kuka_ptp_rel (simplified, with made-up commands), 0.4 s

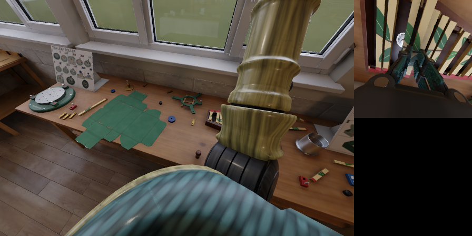R joints 156 34 -83 125 49 -27 114, 107 -743 818, 0 0 -100, 89 45 0, 16. Torso joints 549. Base. Head -46 49. Camera 104 -57 1394, 46 -47 -76, -72 -70 0

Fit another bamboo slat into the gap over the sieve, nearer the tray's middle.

PTP_REL {A1 -1.07, A2 1.62, A3 0.75, A4 -0.16, A5 4.46, A6 1.27, A7 -4.05}
GRIP(9.3)
SET_torso({t1 1.0})
